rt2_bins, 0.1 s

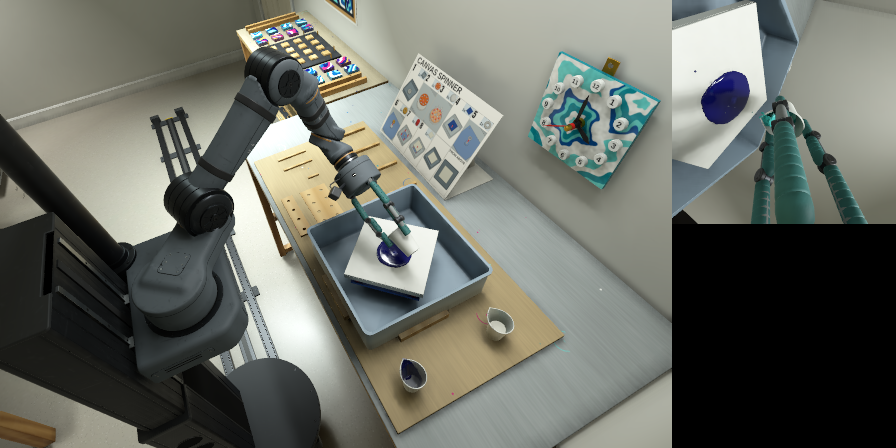R 543 -8 1019, 20 -86 -47, 90 -4 44, 50. Base. Camera 233 -469 1737, 20 60 -77, 90 -42 -9

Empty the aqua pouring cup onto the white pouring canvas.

0 128 128 128 126 128 128 158 128 128 128
